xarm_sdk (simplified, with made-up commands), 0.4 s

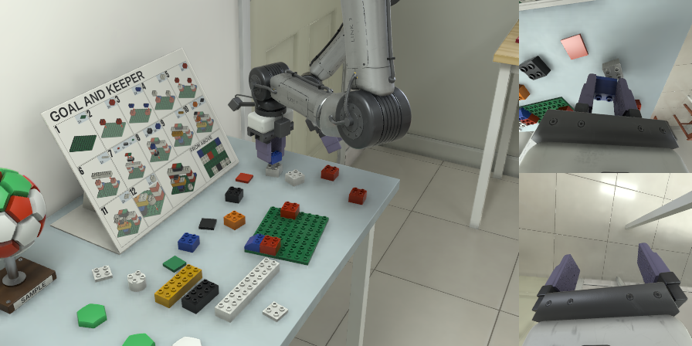R -101 -195 684, -37 36 -85, 37 90 22, 94. L 136 62 813, 0 0 -100, -85 -52 0, 31. Base. Camera 393 1302 1492, -16 -85 -50, -98 19 -1
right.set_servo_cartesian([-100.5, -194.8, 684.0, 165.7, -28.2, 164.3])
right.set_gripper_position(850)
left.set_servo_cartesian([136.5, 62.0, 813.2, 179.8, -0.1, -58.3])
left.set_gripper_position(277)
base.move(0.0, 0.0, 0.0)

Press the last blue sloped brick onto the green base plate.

right.set_servo_cartesian([-100.6, -194.7, 684.0, 165.8, -28.2, 164.3])
left.set_servo_cartesian([155.1, 158.7, 807.1, 180.1, 0.1, -42.0])
left.set_gripper_position(2)
base.move(-0.1, -0.1, 0.0)
